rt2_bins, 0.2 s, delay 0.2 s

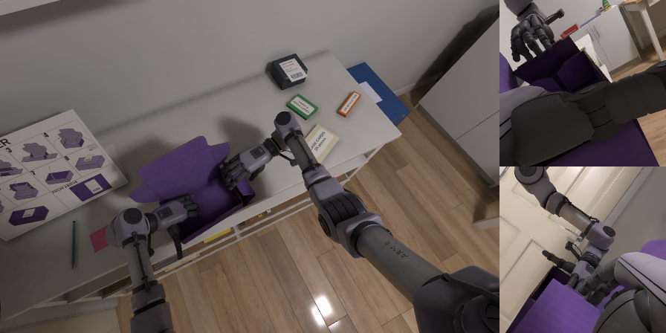R 494 -124 905, -10 56 -82, -10 82 56, 86, tips 15 -4 124, 25 97 125, 5 97 125, -15 97 121, -38 96 106. L 465 88 827, -4 -24 -97, -20 95 -23, 73, tips 120 3 40, 24 -84 125, 5 -84 122, -14 -83 120, -42 -112 96. Base. Camera 215 -25 1662, 38 -18 -91, -42 -91 0

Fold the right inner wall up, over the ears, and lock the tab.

0 127 139 128 124 128 128 28 128 128 128 128 128 128 128 128 128 128 128 128 128 128 128 128 128 128 128 128 128 63 128 128 128 128 128 128 128 128 128 128 128 128 128 128 128 128 128 128
